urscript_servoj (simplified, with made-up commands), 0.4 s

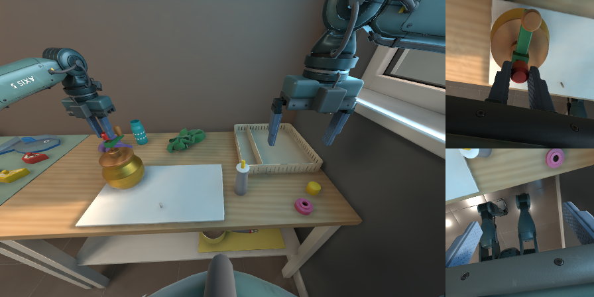R joints 130 43 -100 108 -58 98 -116, 381 -169 318, 0 0 -100, 0 -100 0, 110. L joints 105 49 -94 65 -85 101 -165, 549 388 233, 0 1 -100, -3 -100 -1, 23. Torso joints 350. Base. Camera 116 -1 492, 80 -1 -60, -1 -100 0
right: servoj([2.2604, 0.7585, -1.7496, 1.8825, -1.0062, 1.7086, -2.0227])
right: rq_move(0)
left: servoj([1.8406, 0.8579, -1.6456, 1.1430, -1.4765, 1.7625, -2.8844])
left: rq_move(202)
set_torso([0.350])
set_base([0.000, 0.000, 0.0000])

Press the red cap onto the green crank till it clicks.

right: servoj([2.2577, 0.7525, -1.7508, 1.8754, -1.0071, 1.7087, -2.0247])
left: servoj([1.8082, 0.8602, -1.6509, 1.1446, -1.4810, 1.7355, -2.8866])
left: rq_move(254)
set_base([0.000, 0.000, 0.0001])
